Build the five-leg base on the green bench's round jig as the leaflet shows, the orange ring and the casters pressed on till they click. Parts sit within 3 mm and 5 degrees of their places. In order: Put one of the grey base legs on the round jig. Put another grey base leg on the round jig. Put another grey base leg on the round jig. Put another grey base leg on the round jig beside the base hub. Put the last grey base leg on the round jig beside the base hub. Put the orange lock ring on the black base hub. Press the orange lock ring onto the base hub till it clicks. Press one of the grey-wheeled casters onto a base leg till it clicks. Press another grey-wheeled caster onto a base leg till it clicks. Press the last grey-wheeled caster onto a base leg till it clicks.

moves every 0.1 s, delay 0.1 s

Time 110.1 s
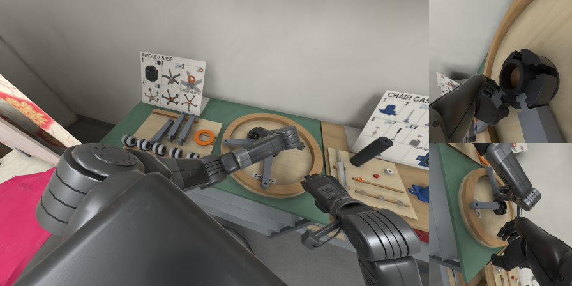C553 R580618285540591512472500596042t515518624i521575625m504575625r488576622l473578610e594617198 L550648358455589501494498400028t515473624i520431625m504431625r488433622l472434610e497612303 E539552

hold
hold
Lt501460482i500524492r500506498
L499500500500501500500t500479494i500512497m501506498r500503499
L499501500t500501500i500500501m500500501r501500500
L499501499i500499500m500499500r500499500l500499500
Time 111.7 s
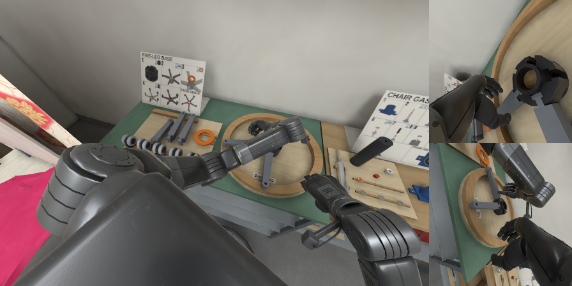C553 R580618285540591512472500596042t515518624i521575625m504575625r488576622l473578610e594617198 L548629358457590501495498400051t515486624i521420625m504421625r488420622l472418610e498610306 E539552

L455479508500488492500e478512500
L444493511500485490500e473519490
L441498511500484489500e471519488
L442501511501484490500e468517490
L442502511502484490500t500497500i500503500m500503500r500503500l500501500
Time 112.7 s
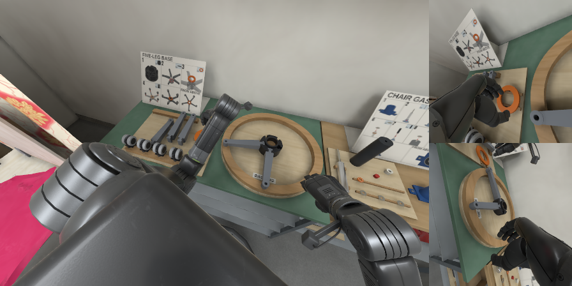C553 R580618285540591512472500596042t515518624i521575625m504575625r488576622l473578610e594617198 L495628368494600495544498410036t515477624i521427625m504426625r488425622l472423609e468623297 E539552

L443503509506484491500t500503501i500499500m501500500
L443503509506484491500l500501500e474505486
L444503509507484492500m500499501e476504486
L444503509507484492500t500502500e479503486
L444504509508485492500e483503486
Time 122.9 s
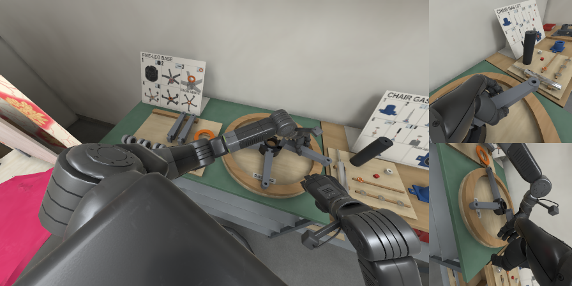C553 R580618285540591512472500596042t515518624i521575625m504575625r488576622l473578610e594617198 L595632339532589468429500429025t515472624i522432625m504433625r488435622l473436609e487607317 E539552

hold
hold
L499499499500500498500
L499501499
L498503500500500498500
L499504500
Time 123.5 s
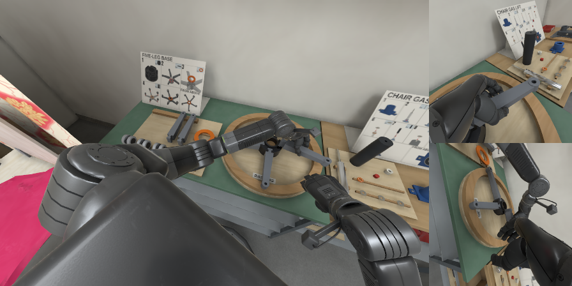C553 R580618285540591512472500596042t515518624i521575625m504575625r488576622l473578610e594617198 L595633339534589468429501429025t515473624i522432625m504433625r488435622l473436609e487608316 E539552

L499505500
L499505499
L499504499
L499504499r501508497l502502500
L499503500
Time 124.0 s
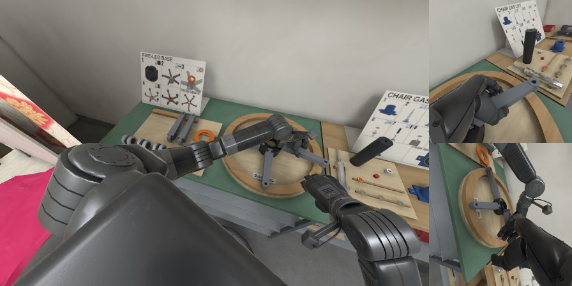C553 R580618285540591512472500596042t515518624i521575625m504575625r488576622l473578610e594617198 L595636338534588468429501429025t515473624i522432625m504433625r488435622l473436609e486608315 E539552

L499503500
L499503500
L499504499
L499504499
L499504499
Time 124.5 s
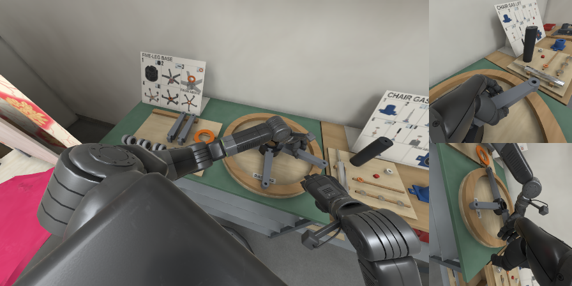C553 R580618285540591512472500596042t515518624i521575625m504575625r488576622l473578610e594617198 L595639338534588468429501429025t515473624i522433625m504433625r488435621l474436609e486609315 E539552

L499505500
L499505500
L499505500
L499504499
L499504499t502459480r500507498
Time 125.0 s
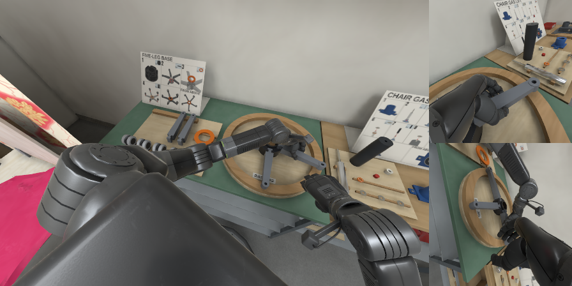C553 R580618285540591512472500596042t515518624i521575625m504575625r488576622l473578610e594617198 L595642338534588468429501429025t516473624i522433625m504433625r488435621l474436609e486610314 E539552

L500504500
L500505500
L499505500
L499505499
L499504499
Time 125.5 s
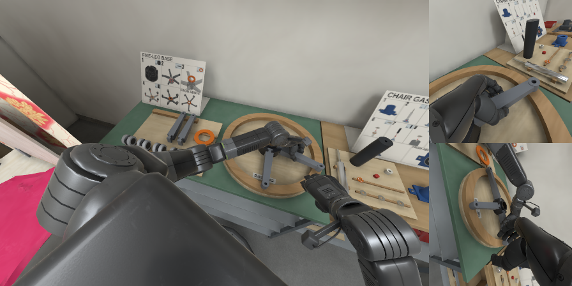C553 R580618285540591512472500596042t515518624i521575625m504575625r488576622l473578610e594617198 L595645339534588468429501429025t516473624i522433625m504433625r488435622l474436609e486610313 E539552

L499502499
L499500500
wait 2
Lt502460482i498525491m501511496l500502499
L499500500t500480494i498512497m500506498r500503499l500501500
L499501500500499500500t500501500i501500500m499500500r500499500l500499500
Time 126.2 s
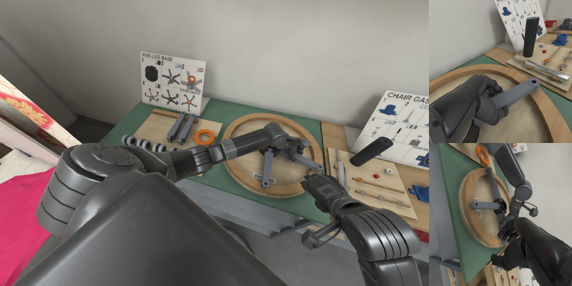C553 R580618285540591512472500596042t515518624i521575625m504575625r488576622l473578610e594617198 L595646339534588468429502429025t516473624i522432625m505433625r488435622l473437609e486611313 E539552

Li501499500m500499500
Lt500501500i501498500m500498500r500498500l500498500
Lt500501500i500498500m500498500r500498500l501497500
Lt500502500i500497500m500497500r500496500l501496500
L500498500t500509500i499491500m500492500r500491500l500488500
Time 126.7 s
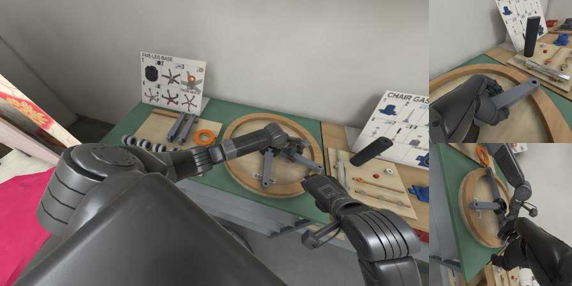C553 R580618285540591512472500596042t515518624i521575625m504575625r488576622l473578610e594617198 L595646339534588468430501429032t516476624i522429626m504430625r488432622l474433609e486611313 E539552

L500494500t499504500i499496500m500496500r500496500l499493500
L500480500t499507500i499493500m500493500r500493500l499490500
L498466500t500509500i499491500m500490500r500490500l500490500
L494456502500498500500t500509500i500491500r500489500l500492500
R499500502t500502500i500498500m500499500r500498500l500499500 L486455506500496500500i500495500l500495500
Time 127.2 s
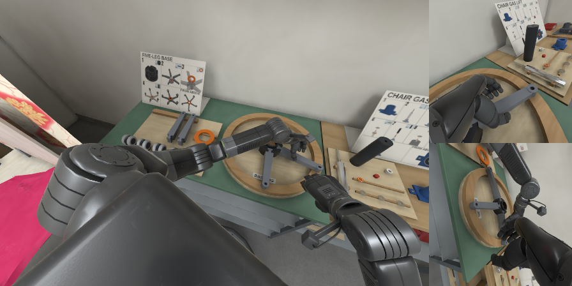C553 R580618285540591512472500596042t515518624i521575625m504575625r488576622l473578610e594617198 L594635339535588469431501428057t515488624i521416626m504418626r488418622l473417609e486609315 E539552

R497503517500498500500t500505500l500498500 L473463512500492500500i500499500l499496500
R496506534500496500500t500501500i500499500m500499500l500499500 L460475518500489501500e471501511
R495509547500493500500t500506499i500498500m500498500l500499500 L453486522500488501500e465503508
R495511553500492500500t500499500i500500501m500499500 L452489523500487501500e464503505
R494512556501491500500 L451491523499487501500e464503503
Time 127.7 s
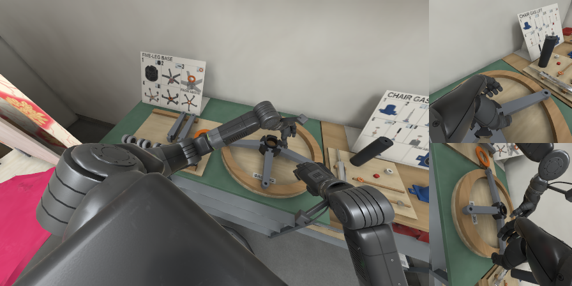C553 R579622302539591515464500593035t515523624i521573625m504573625r488574622l473577609e592616211 L575623348539589476445501416060t515491624i521415626m504416625r488415622l472413609e472609319 E539552

R494512555501491500500i500501500m500501500 L452491522499487501500e464501502
R495511554501491500500 L452492521500487501500e465500501
R495511555501491500500e503482538 L454491521500487501500e467499501
R495512555501492500500e503480539 L461493518500490500500e472498501
R496511552502492500500 L471494513500493500500
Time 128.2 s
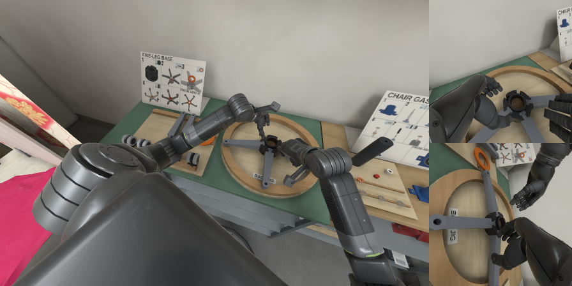C553 R576628331537591520451501587039t515521624i521574625m504574625r488574622l473576609e592609231 L552619359543589485465501406060t515491624i521415626m504416625r488415622l472413609e455609319 E539552

R496509545502493500500 L484497506
R497506534501495500500 L495498501
R499502519
R500500506
hold
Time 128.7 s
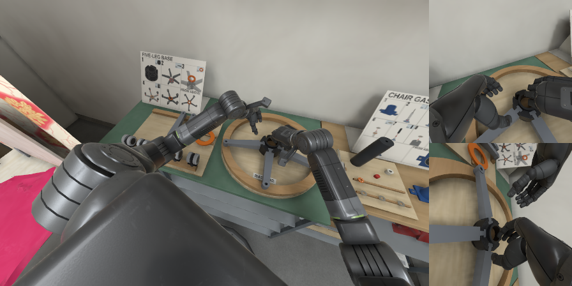C553 R575632346535591523444500583039t515521624i521574625m504574625r488574622l473576609e588604242 L548618361543589486468500405060t515491624i521415626m504416625r488415622l472413609e452609319 E539552

hold
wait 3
R500499498 L500499498
hold
hold
hold
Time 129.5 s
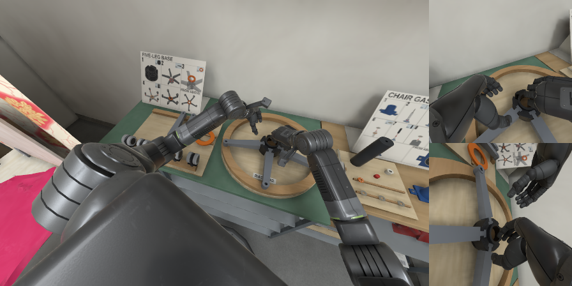C553 R575632346535591524444500583039t515521624i521574625m504574625r488574622l473576609e588604241 L548618361543589486468500405060t515491624i521415626m504416625r488415622l472413609e452609319 E539552

hold
B500502506
B500507517
B500511529
R497498500 B500515540
B500520551
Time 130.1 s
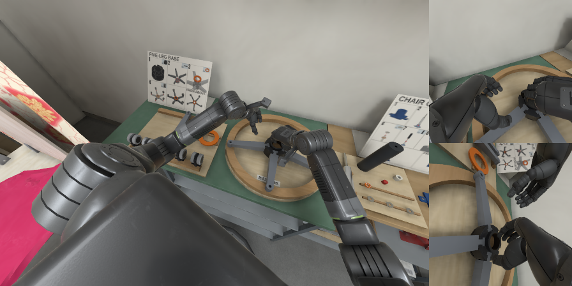C553 R574632346535591524444499583039t515521624i521574625m504574625r488574622l473576609e587604242 L548618361543589486468500405060t515491624i521415626m504416625r488415622l472413609e451609320 E539552

L499499500 B500523559
B500525566
B500527571
B500529575
B500530577
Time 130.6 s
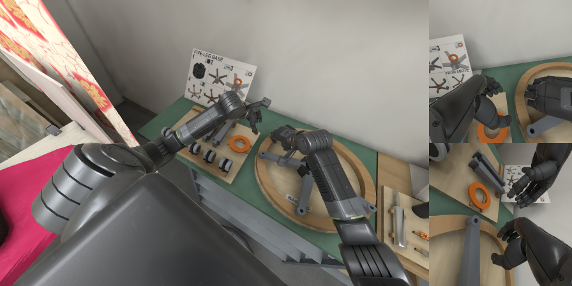C553 R574632346535591524444500583039t515521624i521574625m504574625r488574622l473576609e586604245 L548618361543589486468500405060t515491624i521415626m504416625r488415622l472413609e448609319 E539552

B499530576
B499528573
B500527570
B500524563
B500521555
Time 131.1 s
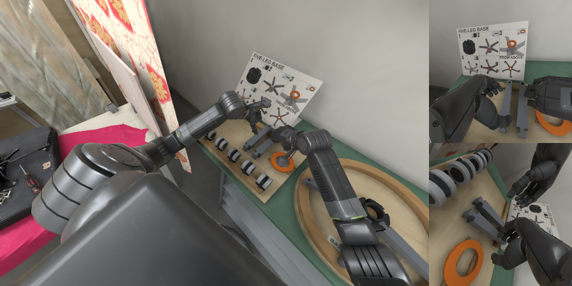C553 R575631345535591524444500583039t515521624i521574625m504574625r488574622l473576609e588604241 L549618361543589486468500405060t515491624i521415626m504416625r488415622l472413609e452609319 E539552

B500517545
R501499498 B500514536
B500509524
B500505512
hold
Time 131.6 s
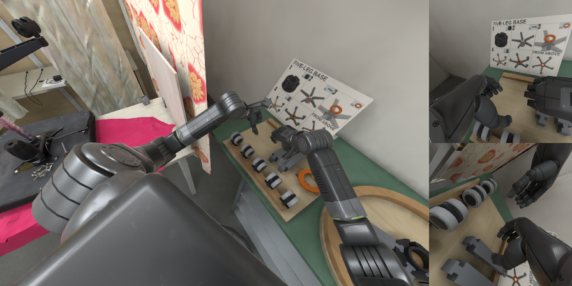C553 R575632345535591524444500583039t515521624i521574625m504574625r488574622l473576609e589604241 L549618361543589486468500405060t515491624i521415626m504416625r488415622l472413609e453609319 E539552

hold
hold
hold
hold
hold
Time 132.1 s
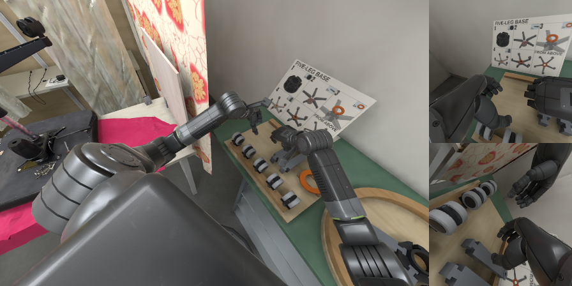C553 R574632346535591524444500583039t515521624i521574625m504574625r488574622l473576609e588604241 L548618361543589486468500405060t515491624i521415626m504416625r488415622l472413609e452609319 E539552

hold
hold
E498500
E482500
E453501
E419502
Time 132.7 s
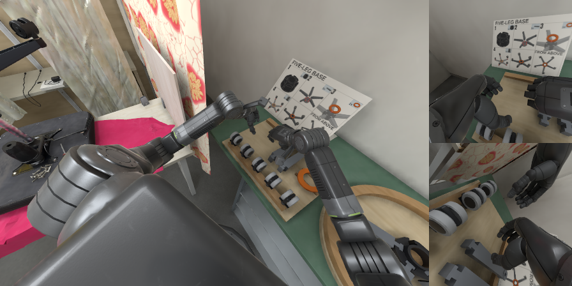C553 R561632353532591528435500576039t515521624i521574625m504574625r488574622l473576609e586604251 L533618365545589491479500402060t515491624i521415626m504416625r488415622l472413609e442609313 E532553

E390503
E369503
E362503
E368503
E388503
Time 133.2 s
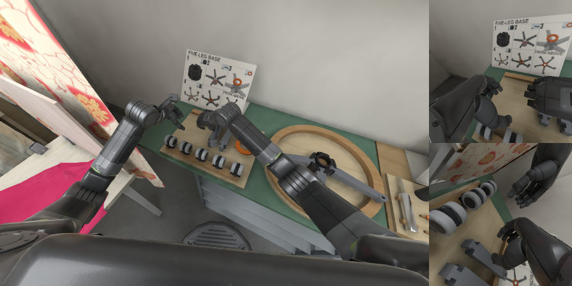C554 R467631361507591542401500517039t515521624i521574625m504574625r488574622l473576609e551604299 L438618353540589522547500411060t515491624i521415626m504416625r488415622l472413609e401608254 E493553

E418502
hold
hold
hold
hold
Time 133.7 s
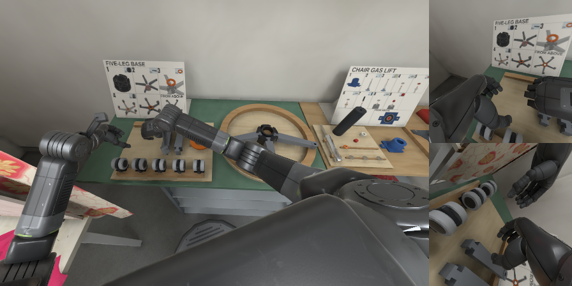C555 R439631350498591542400500495039t515521624i521574625m504574625r488574622l473576609e535603308 L412618336534589530565500424060t515491624i521415626m504416625r488415622l472413609e398608231 E480554

hold
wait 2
R506513504500501500500
R511527509500503500500
R513539509500503500500
R509539506
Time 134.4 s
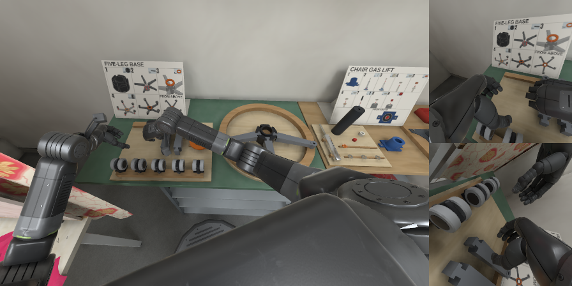C555 R441638352499591542400500498039t515521624i521574625m504574625r488574622l473576609e537606306 L412618336534589530565500424060t515491624i521415626m504416625r488415622l472413609e398608232 E480554

R505532502500501500500
R502521500
R500510499
hold
hold
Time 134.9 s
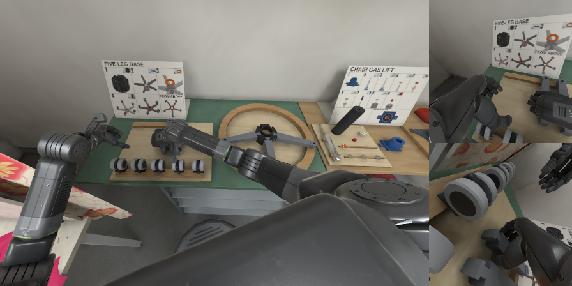C555 R442651353499591542400500499039t515520624i521574625m504574625r488574622l473576609e537608304 L412618336534589530565500424060t515491624i521415626m504416625r488415622l472413609e398608231 E480554

Rt500502500i500497500m500497500r500497500l500498500
Rt500508500i500492500m500492500r500491500l500493500
Rt500512500i500488500m500488500r500488500l500489500
Rt500501500i500496500m500498500r500495500l500494500
Rt502517495i500493497m500499498r500497499
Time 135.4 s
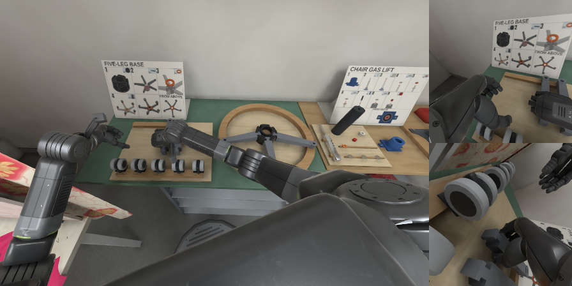C555 R442651353499591542400500499031t515522625i521568626m504568626r487566622l472567610e537608304 L412618336534589530565500424060t515491624i521415626m504416625r488415622l472413609e398608232 E480554

Rt504535486i499486494m500496496r500501499
Rt505545479i499479492m500491496r500496499
Rt504541481i499477492m500489496r501493498
Rt504540481i500473491m501486496l500498500
hold
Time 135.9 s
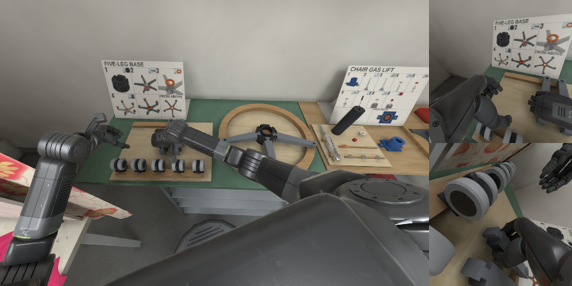C555 R442651353499591542400500499028t516527624i521570625m504569625r488567622l472568610e537608303 L412617336534589530565500424060t515491624i521415626m504416625r488415622l472413609e398608231 E480554

Rt503540481
Ri498474491
R501489500
R501472500
R501454500
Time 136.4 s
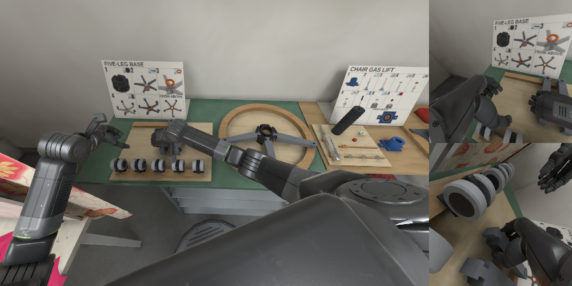C555 R442647353499591542400500499028t517527624i521570625m504568625r488567622l472566610e537607304 L412618336534589530565500424060t515491624i521415626m504416625r488415622l472413609e398608231 E480554

R501444499
R504442500
R508444502500499500500
R521456505500497500500
R539472510501494500500
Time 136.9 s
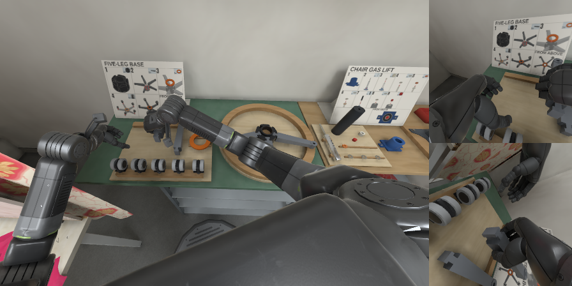C555 R448619355498591542400500496028t517527624i520570625m504568625r488567622l472566610e540600312 L412618336535589530565500424060t515491624i521415626m504416625r488415622l472413609e398608231 E480554

R553488514500493500500t501541480m500488495
R558496515500492500500
R558500515500492500500
R557501515500492500500
R557501516500492500500
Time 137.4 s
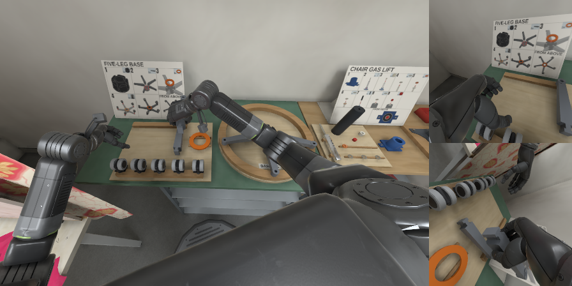C555 R476618363492591542402499482028t517527624i520570625m504568625r488567622l472566610e563599314 L412617335534589530565500424060t515491624i521415626m504416625r488415622l472413609e398608231 E480554

R558501516500492500500
R557501515500492500500
R557502515500492499500
R557501515500492499500t500541481r500493498
R556501515500492500500
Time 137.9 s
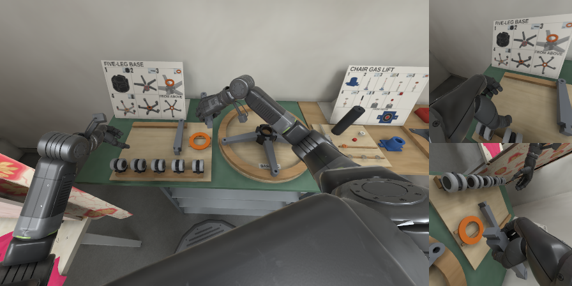C555 R504619371486591540405500468028t516527624i520570625m504568625r487567622l472566610e584595311 L412617335534589530565500424060t515491624i521415626m504416625r488415622l472413609e398608231 E480554

R556501515500492500500
R556501515500492500500
R556501515500492499500
R556501515500492499500
R555502514500492499500
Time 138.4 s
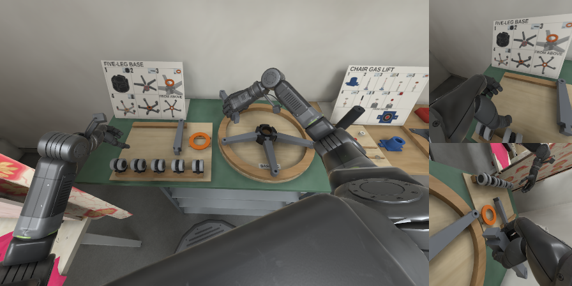C555 R530620378481591538410500456028t516527624i520570625m504568625r487567622l472566610e595589308 L412617336534589530565500424060t515491624i521415626m504416625r488415622l472413609e397608231 E480554

R555503514500493500500
R554509514501493500500
R550517513501492500500
R538524510500493499500
R520528505500496499500
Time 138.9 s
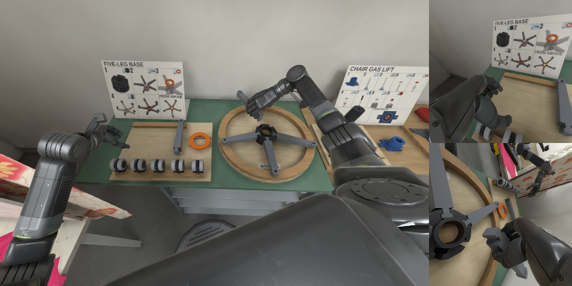C555 R556629386475591534417499444028t516527624i520570625m504568625r487567622l472566610e596585310 L412617336534589530565501424060t515491624i521415626m504416625r488415622l472413609e397608231 E480554

R506523501
R500512499
Rt500541481
hold
hold
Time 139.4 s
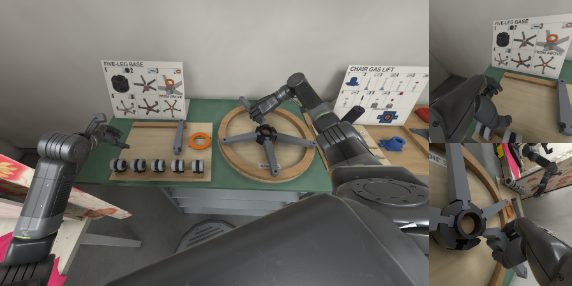C555 R557634386476591534418500443028t515527624i520570625m504568625r487567622l472566610e594586311 L412617335534589530565501424060t515491624i521415626m504416625r488415622l472413609e397608231 E480554

hold
hold
R498498498
R498497498
hold
hold
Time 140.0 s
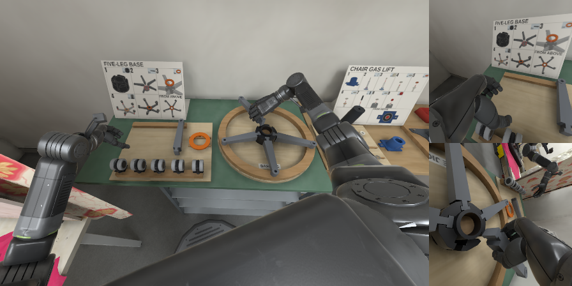C555 R557634386476591535418500443028t515527624i520569625m504568625r487567622l472566610e594586311 L412617336534589530565500424060t515491624i521415626m504416625r488415622l472413609e397608231 E480554

hold
R499499499502498500500
R500500499503495500500
R500502499503495500500
R500503499502497500500
R499504498
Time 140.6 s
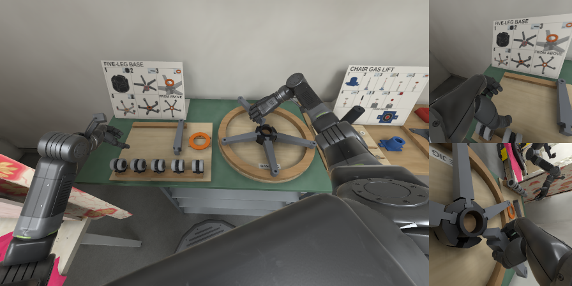C555 R557635386474590536421502439028t515527624i520569625m504568625r487567622l472566610e594586311 L412617336534589530565500424060t515491624i521415626m504416625r488415622l472413609e397608231 E480554

R499504498
R500504498t499541481r501492497
R500503499
R499503499
R499502499
